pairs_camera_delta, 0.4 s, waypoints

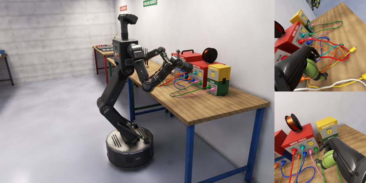R 438 -191 1730, 19 29 94, 98 5 -21, 18, tips 15 23 124, 15 71 125, 6 43 74, -10 40 66, -21 39 59. L 309 -226 2094, -3 96 29, -65 -24 72, 44, tips 15 -4 123, 15 -83 117, 6 -43 74, -10 -40 66, -21 -39 60. Base. Camera 1457, -5 -94 -34

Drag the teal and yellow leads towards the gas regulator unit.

R: grip=+1 thumb thumb_x=-1 thumb_y=+0 thumb_z=+0 index index_x=+0 index_y=+0 index_z=+0 middle middle_x=+0 middle_y=+0 middle_z=+0 ring ring_x=+0 ring_y=+0 ring_z=+0 little little_x=+0 little_y=+0 little_z=-1 | L: position x=+1 y=+13 z=+4 rotation rx=-0.1 ry=-0.1 rz=+0.0 grip=-26 thumb thumb_x=+2 thumb_y=-19 thumb_z=-17 index index_x=+2 index_y=+18 index_z=-10 middle middle_x=+0 middle_y=+0 middle_z=-1 ring ring_x=+0 ring_y=+0 ring_z=-1 little little_x=+0 little_y=+0 little_z=-1 | base forward=+0 left=+0 turn_left=+0.0
